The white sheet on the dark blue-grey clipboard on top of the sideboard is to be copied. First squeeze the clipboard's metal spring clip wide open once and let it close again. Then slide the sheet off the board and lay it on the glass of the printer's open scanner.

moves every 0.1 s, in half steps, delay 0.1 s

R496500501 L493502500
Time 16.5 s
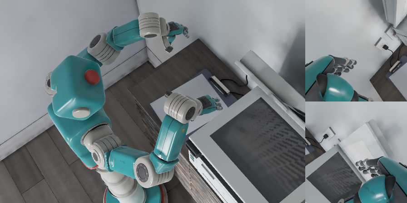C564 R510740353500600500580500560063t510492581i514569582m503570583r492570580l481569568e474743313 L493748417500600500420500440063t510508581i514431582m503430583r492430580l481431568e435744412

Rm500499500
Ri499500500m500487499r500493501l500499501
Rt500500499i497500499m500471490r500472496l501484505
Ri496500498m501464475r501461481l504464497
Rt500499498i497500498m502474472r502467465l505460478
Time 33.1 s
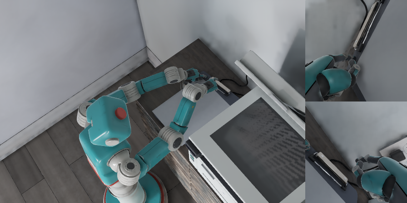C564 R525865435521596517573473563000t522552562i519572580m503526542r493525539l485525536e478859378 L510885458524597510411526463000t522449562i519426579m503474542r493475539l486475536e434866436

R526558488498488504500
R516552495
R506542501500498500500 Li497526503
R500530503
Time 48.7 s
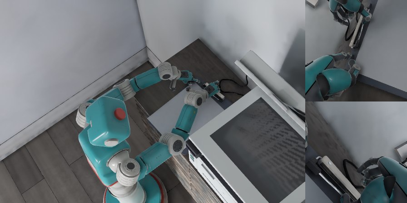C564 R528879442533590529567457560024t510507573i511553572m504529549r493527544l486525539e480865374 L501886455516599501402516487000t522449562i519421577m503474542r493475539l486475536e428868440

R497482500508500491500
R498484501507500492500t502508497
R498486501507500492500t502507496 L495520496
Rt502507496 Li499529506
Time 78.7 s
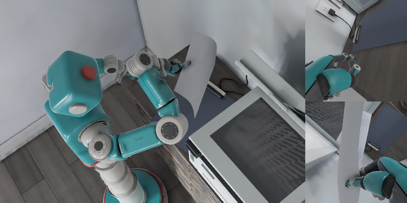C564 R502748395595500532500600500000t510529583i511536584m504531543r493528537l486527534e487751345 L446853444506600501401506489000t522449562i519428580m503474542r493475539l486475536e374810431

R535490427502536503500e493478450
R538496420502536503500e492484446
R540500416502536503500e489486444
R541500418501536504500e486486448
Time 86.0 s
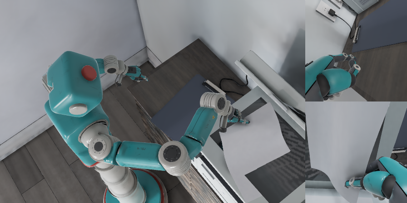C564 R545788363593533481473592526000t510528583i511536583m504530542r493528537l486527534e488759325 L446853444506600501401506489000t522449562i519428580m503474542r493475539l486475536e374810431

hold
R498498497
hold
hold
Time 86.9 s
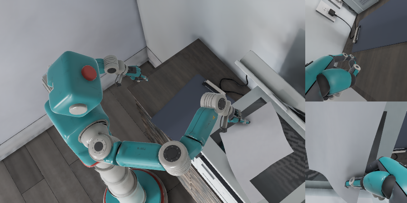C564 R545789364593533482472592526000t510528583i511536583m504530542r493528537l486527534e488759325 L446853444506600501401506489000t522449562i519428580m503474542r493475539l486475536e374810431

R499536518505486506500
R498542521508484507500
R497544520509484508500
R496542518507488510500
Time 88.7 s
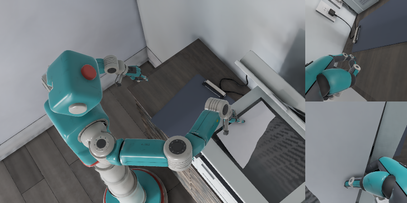C564 R544810374588547495457584533000t511527583i513536584m504530542r493528538l486527534e490767331 L446853444506600501401506489000t522449562i519428580m503474542r493475539l486475536e375809431

Rt499490498i498509499m500500504r500499503l500499504
Ri498509500m500500504
Rt500496500i499504500m500500502r500500501
Rr500500501
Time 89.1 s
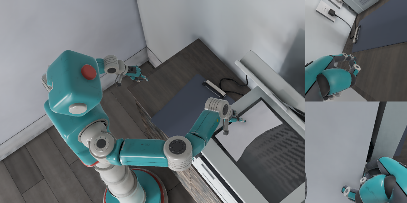C564 R544810373588547495457584533009t510518582i510544583m504529549r493527541l486526539e490767331 L446853444506600501401506489000t522449562i519428580m503474542r493475539l486475536e375809431

Rr500500501
R494498505r500500501
R487498512r500500501
R480498520
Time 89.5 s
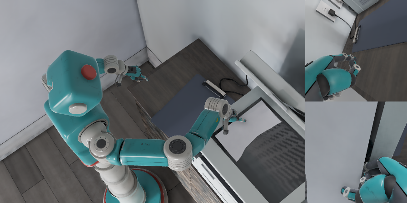C564 R544810374588547495457584533009t510518582i510544583m504529549r493527543l486526539e490767331 L446853444506600501401506489000t522449562i519428580m503474542r493475539l486475536e375809431

R476496528r500500501
R473490530
R473480530
R473464530
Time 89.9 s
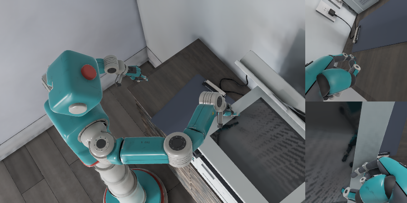C564 R539808380588547495457584533009t510518582i510544583m504529549r493527543l486526539e490766334 L446853444506600501401506489000t522449562i519428580m503474542r493475539l486475536e375809431

R473450530t500494500i500506500
R467440529t500491500i500509500
R459434525
R448428521t500496500e492460509
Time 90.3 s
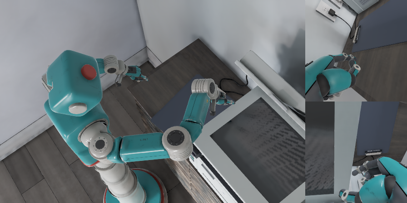C564 R533798387588547495457584533019t510511582i510551583m504529549r493527544l486526539e490762337 L446853444506600501401506489000t522449562i519428580m503474542r493475539l486475536e374809431

R440426517i500501500
R437424512
R437428512
R447442509
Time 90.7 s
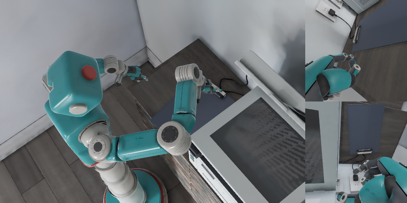C564 R521782391588547495457584533022t510509582i510553583m504529549r493527544l486526539e488754338 L446853444506600501401506489000t522449562i519428580m503474542r493475539l486475536e374810431

R463458507
R481476501
hold
hold
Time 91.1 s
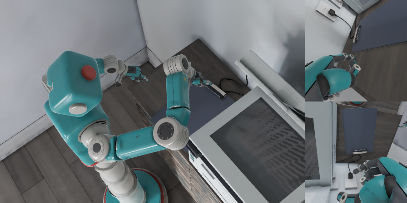C564 R515774392588547495457584533022t510509582i510553583m504529549r493527544l486526539e486749339 L446853444506600501401506489000t522449562i519428580m503474542r493475539l486475536e374810431

R498500497
hold
hold
hold
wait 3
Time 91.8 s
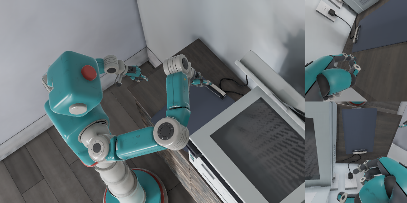C564 R515775392588547495457584533022t510509582i510553583m504529549r493527544l486526539e486749339 L446853444506600501401506489000t522449562i519428580m503474542r493475539l486475536e374810431

hold
hold
hold
hold
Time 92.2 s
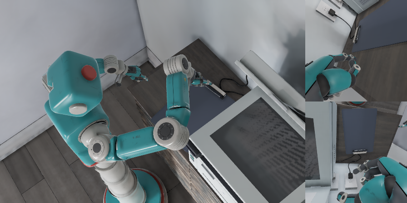C564 R515775392588547495457584533022t510509582i510553583m504529549r493527544l486526539e486749339 L446853444506600501401506489000t522449562i519428580m503474542r493475539l486475536e374810431

hold
hold
hold
hold
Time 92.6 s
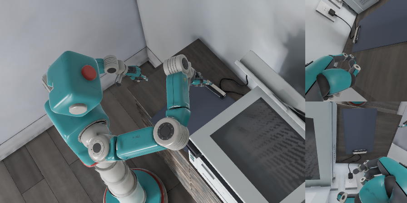C564 R515775392588547495457584533022t510509582i510553583m504529549r493527544l486526539e486749339 L446853444506600501401506489000t522449562i519428580m503474542r493475539l486475536e374810431

done
